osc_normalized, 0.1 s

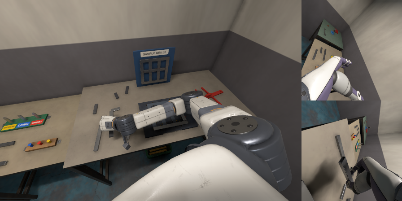R 523 -67 75, 63 -29 -72, 41 91 0, 8, tips 15 30 124, 16 64 125, 6 43 66, -10 40 59, -21 39 54. L 573 183 462, 85 -51 -10, -49 -85 20, 96, tips 15 12 123, 21 -106 124, 4 -106 125, -13 -107 122, -28 -104 102. Base. Head -37 48. Camera 114 -46 644, 54 -40 -74, -60 -80 0

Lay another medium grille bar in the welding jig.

[-0.040, -0.135, 0.013, 0.000, 0.000, 0.000, 0.99, 0.000, 0.014, -0.006, 0.003, -0.015, -0.005, 0.000, 0.000, 0.000, 0.000, 0.000, 0.000, 0.000, 0.000, 0.000, 0.000, 0.000, 0.000, 0.000, 0.000, 0.000, -1.00, 0.000, 0.000, 0.000, 0.000, 0.000, 0.000, 0.000, 0.000, 0.000, 0.000, 0.000, 0.000, 0.000, 0.000, 0.000, 0.000, 0.000, 0.000, 0.000, 0.000]
